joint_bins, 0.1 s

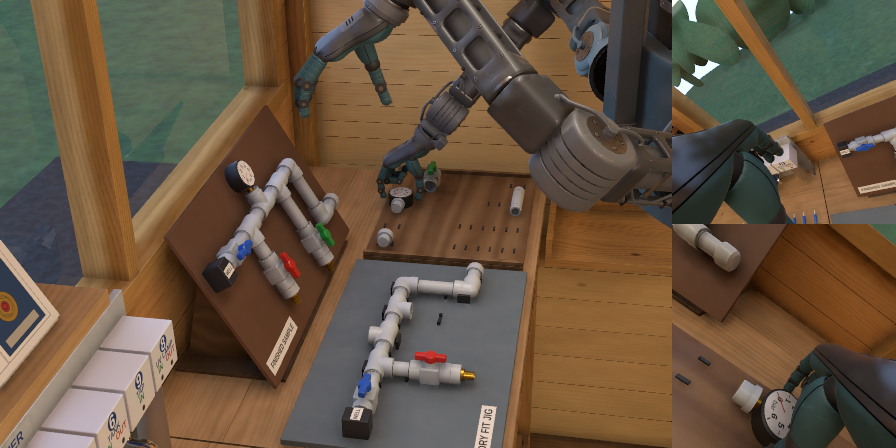R joints 25 101 -69 110 28 -23 81, 388 -563 37, 0 0 -100, 95 -33 0, 44, tips 15 6 125, 15 87 125, 6 43 74, -10 40 66. L joints 111 34 -70 89 -104 101 -129, 565 143 554, 0 0 -100, -100 0 0, 96, tips 15 12 123, 21 -106 124, 4 -106 125, -13 -107 122. Torso joints 630. Base. Camera 686 1536 1107, -6 -88 -47, -99 10 -5

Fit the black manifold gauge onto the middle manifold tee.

128 128 128 128 128 128 128 117 128 128 128 128 128 128 128 128 128 128 128 128 128 128 128 128 128 128 128 255 128 128 128 128 128 128 128 128 128 128 128 128 128 128 128 128
